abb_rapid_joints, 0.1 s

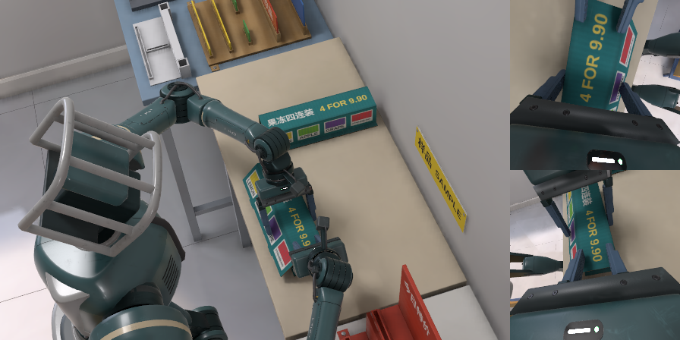R joints 50 32 -55 105 -93 64 -34, 426 20 81, -2 78 -63, 100 1 -2, 40. L joints 58 45 -62 113 -99 82 -28, 414 108 51, 1 -39 -92, -100 -2 -1, 97. Torso joints 376. Base. Camera 195 -874 1594, 10 60 -80, 95 -29 -10
T_ROB_R: MoveAbsJ [49.7,31.9,-55.4,105.5,-92.6,63.8,-33.9], vmax, fine, tool0;
T_ROB_R: g_MoveTo 39.8;
T_ROB_L: MoveAbsJ [57.6,44.8,-61.5,113.2,-98.7,82.2,-28.1], vmax, fine, tool0;
T_ROB_L: g_MoveTo 96.7;
Set_torso [375.6];
Set_base [0.0,0.0,0.0];

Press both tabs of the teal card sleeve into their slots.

T_ROB_R: MoveAbsJ [50.3,31.8,-55.6,105.3,-92.5,64.7,-33.0], vmax, fine, tool0;
T_ROB_R: g_MoveTo 39.9;
T_ROB_L: MoveAbsJ [56.2,44.7,-62.6,112.2,-99.8,81.1,-29.4], vmax, fine, tool0;
T_ROB_L: g_MoveTo 90.7;
Set_torso [374.5];
Set_base [0.1,0.0,0.0];
